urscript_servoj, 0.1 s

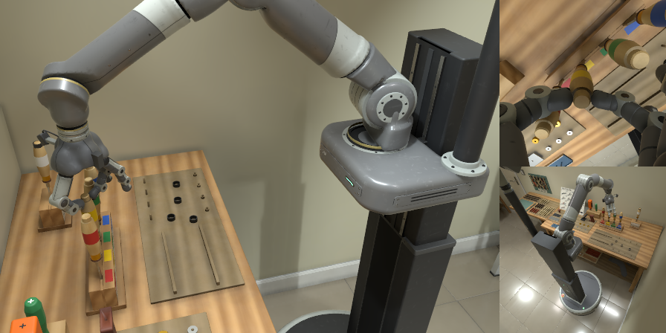R joints 10 45 6 79 -28 65 119, 711 -91 1091, 2 -7 -100, -73 -68 3, 20, tips 0 -23 158, 30 95 176, 0 19 160, -30 94 176. Torso joints 917. Base. Camera 631 819 1721, -26 -80 -54, -95 31 1
servoj([0.1802, 0.7774, 0.1100, 1.3815, -0.4866, 1.1267, 2.0811])
rq_move(222)
set_thumb([0.000, -0.023, 0.158])
set_index([0.030, 0.095, 0.176])
set_middle([0.000, 0.019, 0.160])
set_ring([-0.030, 0.094, 0.176])
set_torso([0.917])
set_base([0.000, 0.000, 0.0000])

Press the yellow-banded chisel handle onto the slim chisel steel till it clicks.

servoj([0.1820, 0.7892, 0.1079, 1.3888, -0.4803, 1.1038, 2.0881])
rq_move(247)
set_thumb([0.000, -0.001, 0.143])
set_middle([0.000, -0.015, 0.134])
set_base([0.000, 0.000, 0.0002])
